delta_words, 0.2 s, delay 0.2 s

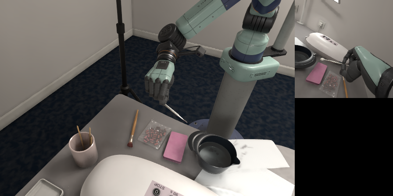R 53 433 449, -5 87 -50, -35 -48 -80, 0, tips 18 36 106, 20 53 108, 7 45 64, -10 42 57, -22 41 52. Camera 573, 1 67 74, 100 -2 0

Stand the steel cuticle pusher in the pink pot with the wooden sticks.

R left 56 up 39 near 24 tipaway 6 ccw 2 tipleft 20 open 1t501507497i500493496m500501499r500501499l500501499
